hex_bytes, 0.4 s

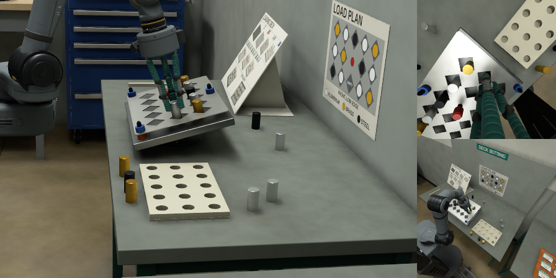R -66 523 1751, 27 96 -2, 4 -3 -100, 24. Base. Camera 1483, 2 33 94, 100 -5 0

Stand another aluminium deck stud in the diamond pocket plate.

7D77F88BC8057FC7E6B8F800800800
